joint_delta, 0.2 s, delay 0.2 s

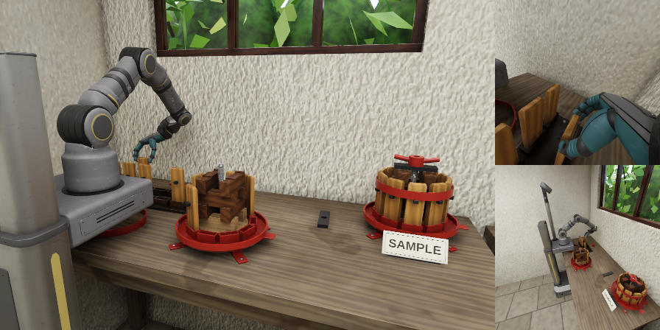R joints 1 46 6 86 35 78 -94, 418 127 144, -50 -1 -87, -2 100 0, 46, tips 13 10 104, 20 68 105, 5 69 105. Torso joints 582. Base. Camera -563 -678 444, 90 35 -26, 37 -93 0

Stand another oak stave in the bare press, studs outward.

R500501500502500497498481t500503500i500497500m500496500 B500500500
